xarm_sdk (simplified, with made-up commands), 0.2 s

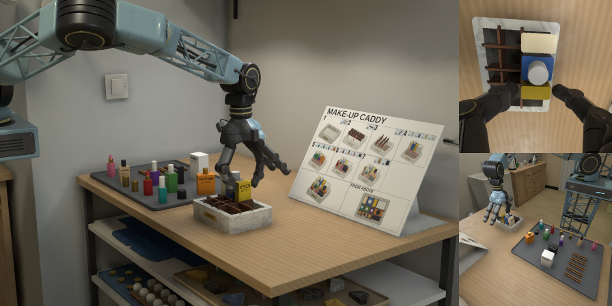R 648 -339 104, 3 0 -100, 99 9 3, 50, tips 0 -38 176, 30 125 157, 0 36 178, -30 125 157. Camera -156 -1680 544, 48 85 -22, 87 -50 -1
arm.set_servo_cartesian([648.4, -339.3, 104.4, 178.0, 0.1, 95.4])
arm.set_gripper_position(279)
arm.move_thumb(0.0, -37.7, 175.8)
arm.move_index(30.3, 125.1, 156.6)
arm.move_middle(0.0, 35.6, 178.4)
arm.move_ring(-30.3, 124.8, 156.8)

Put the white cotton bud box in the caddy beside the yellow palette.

arm.set_servo_cartesian([649.3, -335.9, 132.9, 178.1, 0.1, 95.4])
arm.set_gripper_position(283)
arm.move_thumb(0.0, -38.2, 175.8)
arm.move_index(30.3, 125.0, 157.3)
arm.move_middle(0.0, 36.1, 178.4)
arm.move_ring(-30.3, 123.6, 157.3)
